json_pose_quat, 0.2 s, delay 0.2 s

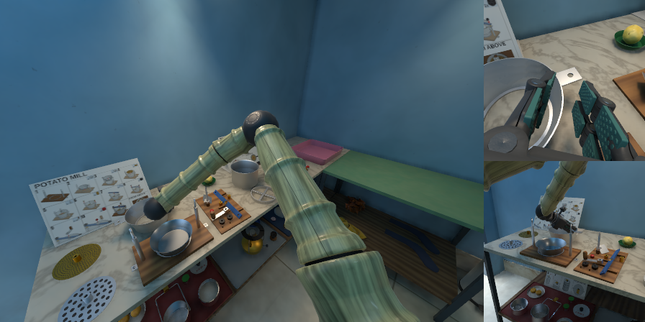R 879 -51 116, 81 -18 -56, -37 -89 -25, 36. Camera 128 -47 674, 77 -46 -44, -51 -86 0
{"arm": {"position": [0.879, -0.051, 0.116], "rotation": [0.021, -0.851, 0.231, -0.471], "gripper": 0.036}}

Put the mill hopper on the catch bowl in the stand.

{"arm": {"position": [0.897, -0.048, 0.077]}}
